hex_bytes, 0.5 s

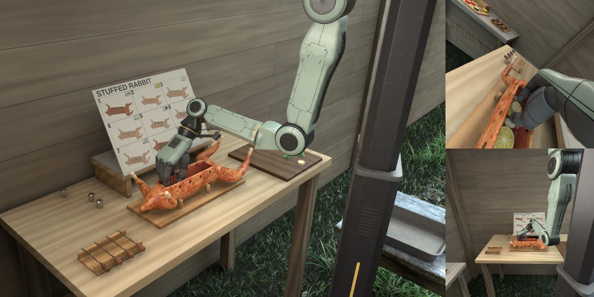R -132 764 1280, -4 100 -5, -66 -6 -75, 17, tips 20 31 149, 20 81 151, 8 53 82, -14 49 77. Base. Camera 839, 2 44 90, 100 -4 0

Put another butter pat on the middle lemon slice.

80080778E800800800DBC8008008008008008007F47FD83C8007F5810800800800
